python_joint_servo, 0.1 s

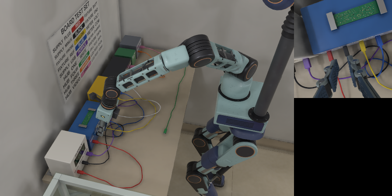R joints -57 52 -37 82 29 43 17, 583 325 100, 26 0 -96, -3 -100 0, 23. Torso joints 359. Base. Camera 165 1074 1074, 19 -70 -68, -96 -27 0
arm.servo_j([-0.999, 0.907, -0.646, 1.430, 0.507, 0.746, 0.305])
arm.gripper.move(0.023)
torso.move(0.359)
base.move(0.000, 0.000, 0.000)

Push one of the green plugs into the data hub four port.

arm.servo_j([-1.008, 0.806, -0.675, 1.614, 0.499, 0.686, 0.306])
arm.gripper.move(0.025)
